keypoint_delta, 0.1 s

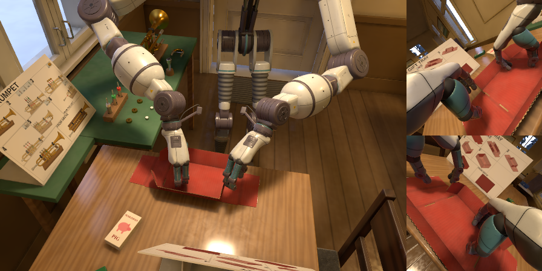R -66 829 676, 0 100 0, 13 0 -99, 50, tips 21 23 153, 30 93 154, 6 93 154. L 118 790 623, -14 96 -23, 57 27 78, 50, tips 21 -23 153, 30 -93 154, 6 -93 155. Camera 1591, 1 69 72, 100 -1 0

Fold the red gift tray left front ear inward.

R500514504497501501498500492t500499500i500502500m500499500 L541495535483497467499483473t500500500i500500500m500500500
